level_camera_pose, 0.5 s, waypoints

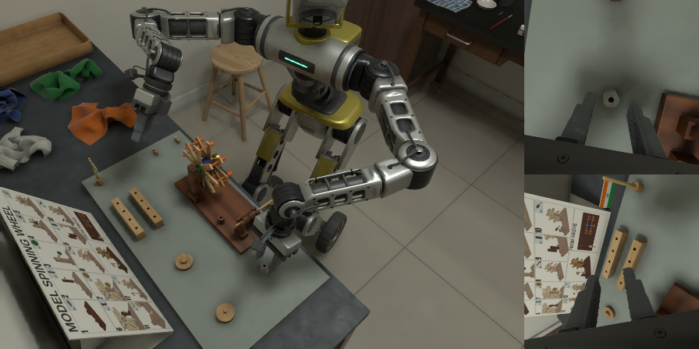R -300 733 729, -38 76 -52, 17 61 77, 28. L 27 883 457, -20 97 -17, -65 0 76, 38. Base. Camera 938, 1 77 64, 100 -2 0
R425683432462576448517561577028 L507721364480597483435500576038 B500500500

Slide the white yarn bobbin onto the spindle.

R425683432462577448517561578028 L506726363480597483434500576038
